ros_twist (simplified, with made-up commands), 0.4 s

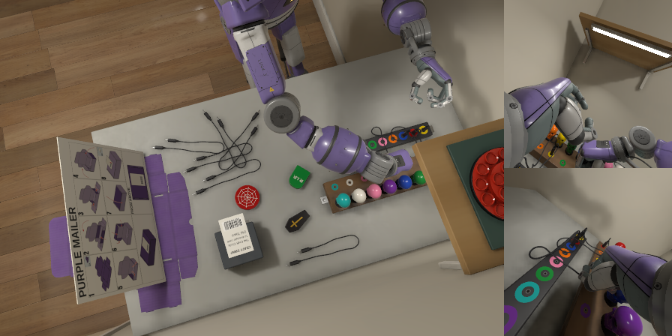R 594 -6 39, 3 8 -100, 29 95 9, 0, tips 35 65 102, 20 42 64, 6 40 64, -10 37 59. L 524 79 251, 49 -82 -30, -85 -37 -38, 10, tips 18 -29 106, 18 -65 108, 7 -44 74, -10 -40 66. Base. Camera 560 -536 1181, -18 14 -97, 59 81 1

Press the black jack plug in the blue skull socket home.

right_twist: {linear: {x: -0.002, y: 0.000, z: -0.032}, angular: {x: 0.00, y: 0.00, z: 0.00}}
right_gripper: {position: 0.000}
right_thumb: {thumb_x: 0.000, thumb_y: 0.000, thumb_z: 0.000}
right_index: {index_x: 0.000, index_y: 0.000, index_z: 0.000}
right_middle: {middle_x: 0.000, middle_y: 0.000, middle_z: 0.000}
right_ring: {ring_x: 0.000, ring_y: 0.002, ring_z: 0.000}
left_twist: {linear: {x: 0.000, y: 0.000, z: 0.000}, angular: {x: 0.00, y: 0.00, z: 0.00}}
left_gripper: {position: 0.011}
left_thumb: {thumb_x: 0.000, thumb_y: 0.000, thumb_z: 0.000}
left_index: {index_x: 0.000, index_y: 0.000, index_z: 0.000}
left_middle: {middle_x: 0.000, middle_y: 0.000, middle_z: 0.000}
left_ring: {ring_x: 0.000, ring_y: 0.000, ring_z: 0.000}
cmd_vel: {linear: {x: 0.000, y: 0.000}, angular: {z: 0.000}}
